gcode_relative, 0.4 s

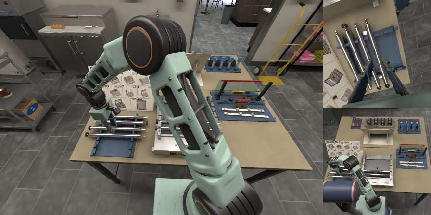R 351 423 119, 0 -1 -100, -100 3 0, 31. Base. Head 3 50. Camera -3 139 715, 64 3 -76, 5 -100 0

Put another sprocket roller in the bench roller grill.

G91 G1 X-0.6 Y2.9 Z-11.5 A0.0 B0.0 C1.1 S31.1
